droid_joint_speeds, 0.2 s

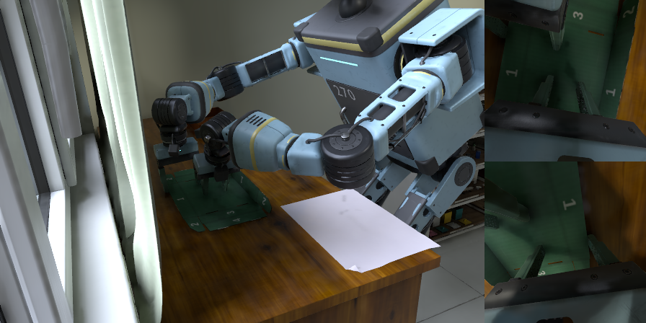R joints 104 12 -76 62 71 -92 -42, 614 -88 17, -3 -1 -100, 100 -1 -3, 80. L joints 97 19 -75 85 79 -71 -31, 540 -18 17, 0 -44 -90, -100 1 0, 43. Torso joints 342. Base. Camera 807 927 492, -32 -87 -38, -93 37 -6

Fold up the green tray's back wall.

[0.08, 0.07, -0.07, 0.15, 0.11, -0.02, 0.09, 0.28, 0.00, 0.00, 0.00, -0.01, 0.00, 0.00, 0.00, 0.60, -0.002, 0.000, 0.000, 0.00]
